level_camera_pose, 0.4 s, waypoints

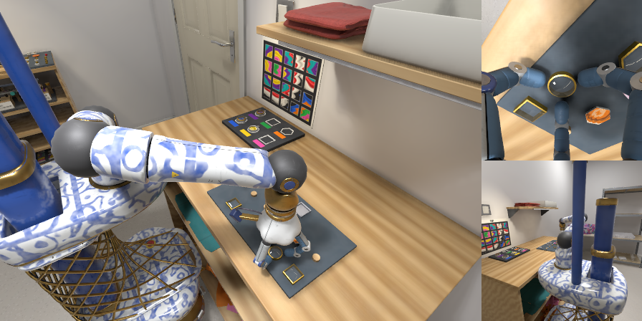R 69 540 330, 0 100 0, 66 0 75, 40, tips 0 -28 133, 25 14 133, -24 14 133. Base. Camera 556, -1 63 78, 100 2 0
R517635332500600500566500575040t500500500i500500500m500500500 B500500500

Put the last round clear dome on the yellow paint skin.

R517636332500600500566500575038t500503500i497498500m503499500
